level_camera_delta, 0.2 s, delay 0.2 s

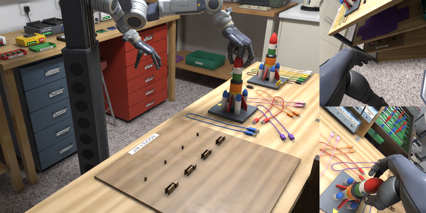R 301 412 1186, 0 100 0, 85 0 -52, 39, tips 14 21 124, 23 75 126, 6 75 125, -10 42 56, -22 41 52. L -73 572 1589, 0 100 0, -99 0 14, 96, tips 15 12 123, 21 -106 124, 4 -106 125, -13 -107 122, -28 -104 102. Base. Camera 1428, -1 45 89, 100 1 0

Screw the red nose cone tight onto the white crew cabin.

R500500499501408500503t501498500i500500500m500501500r500499507l501498505 L500500500 B500500500
